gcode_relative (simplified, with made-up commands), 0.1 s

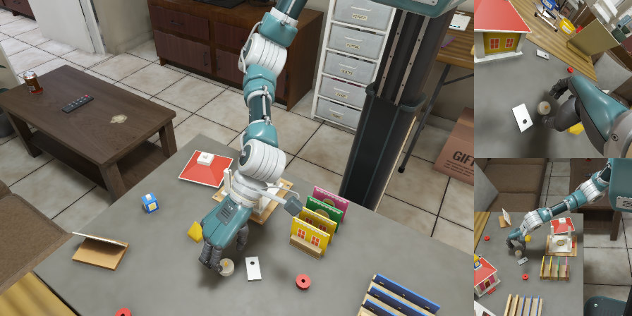R 549 14 797, 0 1 -100, 100 -1 0, 47, tips 15 16 125, 24 78 125, 6 78 125, -10 40 66, -21 39 60. Base. Camera 782 314 1425, -48 -55 -68, -75 67 -1

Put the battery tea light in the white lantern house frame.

G91 G1 X0.2 Y-0.2 Z-0.6 A0.0 B0.0 C0.0 S48.1
